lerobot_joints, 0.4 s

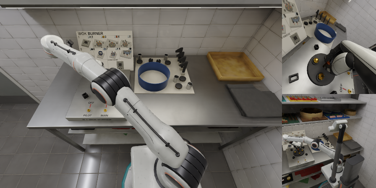R joints -44 56 42 -83 141 84, 606 365 136, 7 -4 -100, -11 -99 3, 6, tips 21 53 176, 34 79 178, 9 81 177, -15 61 79, -31 59 72. Torso joints 512. Base. Camera 16 152 711, 60 -6 -80, -10 -100 0
{"j1.pos": -44.4, "j2.pos": 55.7, "j3.pos": 42.2, "j4.pos": -83.1, "j5.pos": 141.2, "j6.pos": 84.0, "grip.pos": 4, "thumb_x.pos": 21.2, "thumb_y.pos": 52.6, "thumb_z.pos": 176.1, "index_x.pos": 33.9, "index_y.pos": 79.3, "index_z.pos": 178.3, "middle_x.pos": 9.1, "middle_y.pos": 80.8, "middle_z.pos": 177.0, "ring_x.pos": -14.7, "ring_y.pos": 60.9, "ring_z.pos": 79.3, "little_x.pos": -31.1, "little_y.pos": 59.5, "little_z.pos": 72.2, "t1.pos": 512.4, "forward.pos": 0.0, "left.pos": 0.0, "turn_left.pos": 0.0}

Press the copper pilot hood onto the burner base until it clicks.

{"j1.pos": -44.3, "j2.pos": 56.2, "j3.pos": 42.8, "j4.pos": -81.5, "j5.pos": 139.3, "j6.pos": 85.9, "grip.pos": 0, "thumb_x.pos": 23.8, "thumb_y.pos": 68.9, "thumb_z.pos": 171.0, "index_x.pos": 31.2, "index_y.pos": 68.4, "index_z.pos": 174.0, "middle_x.pos": 8.8, "middle_y.pos": 73.1, "middle_z.pos": 173.3, "ring_x.pos": -15.0, "ring_y.pos": 61.3, "ring_z.pos": 78.7, "little_x.pos": -30.3, "little_y.pos": 59.1, "little_z.pos": 72.9, "t1.pos": 512.1, "forward.pos": 0.1, "left.pos": 0.2, "turn_left.pos": 0.0}
